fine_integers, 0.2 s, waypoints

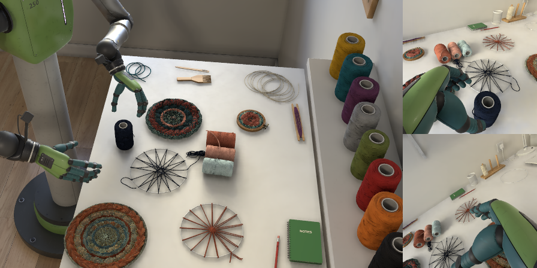R 491 -287 267, 23 84 -50, 96 -28 -2, 96, tips 15 -12 123, 21 106 124, 4 106 125, -13 107 122, -28 104 102. L 385 28 135, 19 -54 -82, -95 -31 -2, 76, tips 15 -1 125, 21 -93 126, 4 -93 126, -13 -93 122, -27 -94 107. Camera 1244 -955 1408, -34 59 -73, 85 53 4
49080,-28719,26717,-18380,-13603,-10470,9600,1493,-1201,12307,2112,10563,12425,394,10631,12533,-1256,10666,12163,-2813,10435,10223,38534,2767,13456,21887,-16047,7079,7638,1474,-137,12453,2099,-9280,12563,373,-9269,12553,-1282,-9290,12189,-2711,-9360,10741

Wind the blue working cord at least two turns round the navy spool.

49073,-28722,26719,-18382,-13604,-10470,9600,1492,-1200,12307,2113,10562,12425,393,10631,12533,-1256,10666,12164,-2813,10435,10224,38361,3103,14316,21876,-16053,7057,7627,1482,-145,12456,2108,-9308,12583,378,-9329,12548,-1282,-9224,12137,-2789,-9375,10812
